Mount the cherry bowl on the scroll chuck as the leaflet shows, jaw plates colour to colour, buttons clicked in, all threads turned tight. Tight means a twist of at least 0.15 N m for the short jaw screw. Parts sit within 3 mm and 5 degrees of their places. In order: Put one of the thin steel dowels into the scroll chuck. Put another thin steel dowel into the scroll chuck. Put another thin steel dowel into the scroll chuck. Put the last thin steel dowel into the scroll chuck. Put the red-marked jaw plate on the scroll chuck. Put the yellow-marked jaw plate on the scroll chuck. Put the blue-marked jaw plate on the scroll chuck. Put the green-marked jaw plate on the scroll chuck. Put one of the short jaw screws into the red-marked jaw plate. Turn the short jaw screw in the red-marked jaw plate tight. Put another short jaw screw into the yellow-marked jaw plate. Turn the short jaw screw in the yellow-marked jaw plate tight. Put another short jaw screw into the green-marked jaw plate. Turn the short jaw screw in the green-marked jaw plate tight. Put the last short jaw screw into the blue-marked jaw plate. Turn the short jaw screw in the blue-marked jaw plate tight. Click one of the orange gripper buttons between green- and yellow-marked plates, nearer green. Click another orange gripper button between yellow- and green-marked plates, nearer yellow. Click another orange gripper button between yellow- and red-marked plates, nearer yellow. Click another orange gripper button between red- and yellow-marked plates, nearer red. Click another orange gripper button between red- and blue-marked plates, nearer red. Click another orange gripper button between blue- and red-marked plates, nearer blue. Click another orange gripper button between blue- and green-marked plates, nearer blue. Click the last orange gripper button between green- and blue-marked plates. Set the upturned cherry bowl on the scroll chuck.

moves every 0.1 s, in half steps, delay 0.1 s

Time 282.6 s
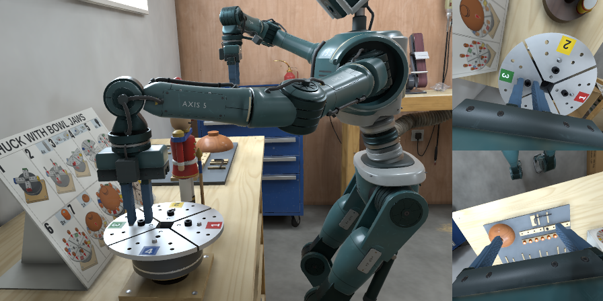C515 R506533578499600500486500401110e543492642 L458572408499600500599501517018e531529425

L500502500500384500500
L500500500500394500500e500502500
L499500502500412500500
L500498500500440500500
L500500500500472500500
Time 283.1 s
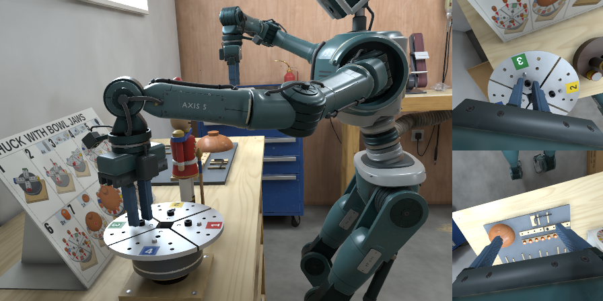C515 R506533578500600500486500401110e543492642 L458572408499600500554500584018e530530425

hold
hold
hold
L500500500500500500482
hold
hold
